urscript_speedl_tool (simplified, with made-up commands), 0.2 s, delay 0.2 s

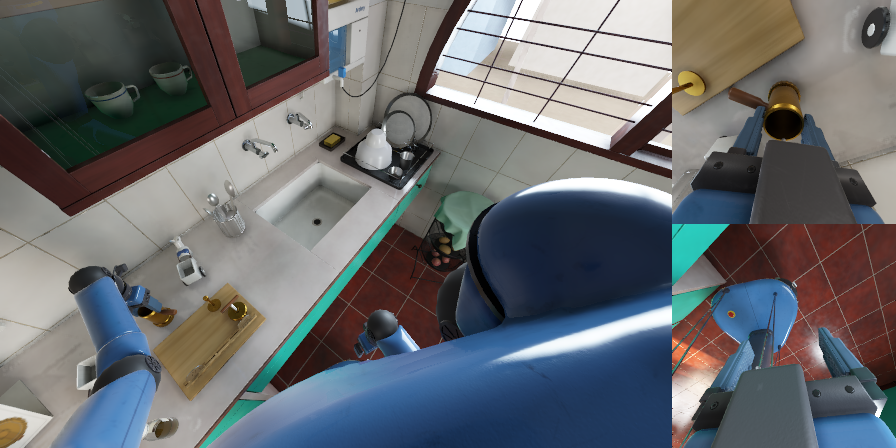R 115 851 154, 0 100 0, 88 0 48, 94. L -614 790 245, 0 100 0, -98 0 -21, 53. Base. Camera 1704, 0 80 60, 100 0 0

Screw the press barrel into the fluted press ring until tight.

right: speedl(in_tool([0.000, 0.000, 0.000, 0.00, 0.00, 0.00]), a=5)
right: rq_move(0)
left: speedl(in_tool([-0.001, -0.004, 0.001, -0.02, -0.03, 2.25]), a=5)
left: rq_move(140)
set_base([0.000, 0.000, 0.00])
